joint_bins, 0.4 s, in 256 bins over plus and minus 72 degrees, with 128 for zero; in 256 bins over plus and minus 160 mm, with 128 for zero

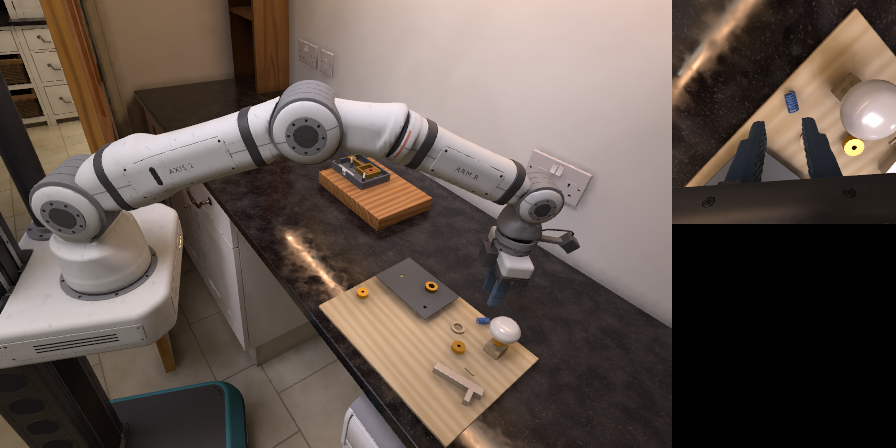R joints 16 61 49 0 69 3, 764 -200 88, 1 0 -100, -32 -95 -1, 30. Torso joints 578. Base. Camera 306 -626 631, 24 76 -60, 97 -25 7

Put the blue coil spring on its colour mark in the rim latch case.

129 132 126 128 126 126 70 128 128 128 128
